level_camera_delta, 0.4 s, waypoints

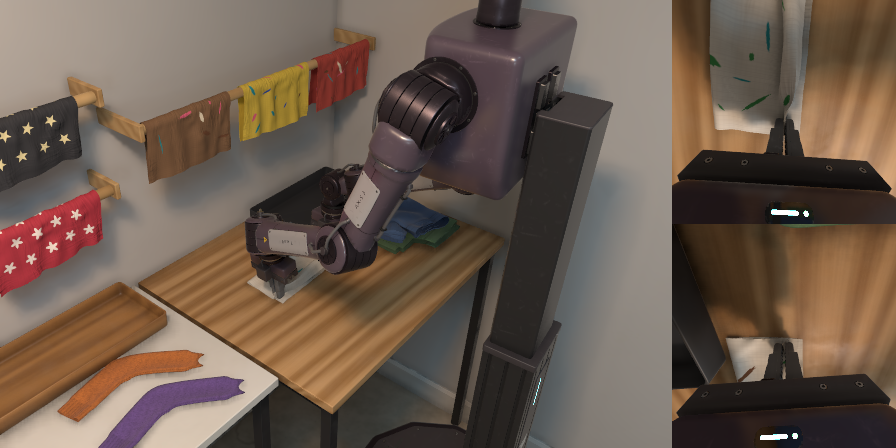R 9 1005 1406, -5 100 -6, 79 0 -62, 4. L -117 1005 1232, 9 99 11, 79 0 -62, 3. Base. Camera 1822, 1 54 84, 100 -3 0

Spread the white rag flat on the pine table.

R502481498500500500502 L502480499500500500503 B500500500
